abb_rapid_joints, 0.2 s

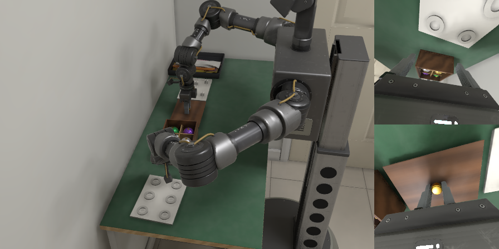R joints 97 23 -120 101 -62 1 -14, 510 -189 39, 0 0 -100, 2 -100 0, 25. L joints 96 56 -116 113 -39 13 61, 475 239 90, 4 -57 -82, 100 7 0, 100. Torso joints 697. Base. Camera 140 1292 1120, 19 -77 -61, -98 -22 -4
T_ROB_R: MoveAbsJ [97.5,22.6,-120.4,101.4,-61.7,1.2,-13.5], vmax, fine, tool0;
T_ROB_R: g_MoveTo 25.0;
T_ROB_L: MoveAbsJ [95.9,55.8,-116.1,112.6,-38.8,13.1,61.4], vmax, fine, tool0;
T_ROB_L: g_MoveTo 100.4;
Set_torso [697.4];
Set_base [0.0,0.0,0.0];

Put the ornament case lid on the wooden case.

T_ROB_R: MoveAbsJ [100.8,23.2,-118.7,103.6,-64.1,3.9,-12.1], vmax, fine, tool0;
T_ROB_R: g_MoveTo 0.0;
T_ROB_L: MoveAbsJ [95.9,55.9,-116.1,112.6,-38.8,13.1,61.4], vmax, fine, tool0;
